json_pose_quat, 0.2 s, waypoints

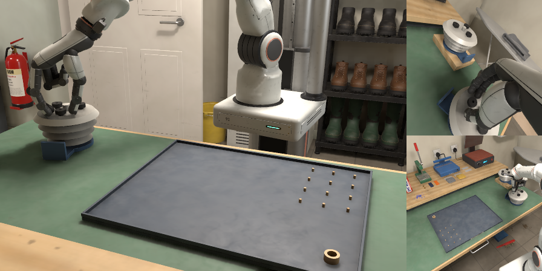R 657 -281 943, 3 1 -100, 60 -80 1, 35, tips 19 39 177, 34 96 178, 9 95 178, -14 57 88, -31 56 79. Base. Camera 1359 528 1263, -81 -46 -36, -50 87 0
{"arm": {"position": [0.657, -0.281, 0.943], "rotation": [0.001, 0.948, 0.319, 0.015], "gripper": 0.035, "thumb": [0.019, 0.039, 0.177], "index": [0.034, 0.096, 0.178], "middle": [0.009, 0.095, 0.178], "ring": [-0.014, 0.057, 0.088], "little": [-0.031, 0.056, 0.079]}, "base": [0.000, 0.000, 0.000]}

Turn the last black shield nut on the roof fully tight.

{"arm": {"gripper": 0.034, "thumb": [0.021, 0.039, 0.176], "index": [0.033, 0.095, 0.179], "middle": [0.009, 0.094, 0.178], "ring": [-0.014, 0.057, 0.091], "little": [-0.030, 0.055, 0.085]}}
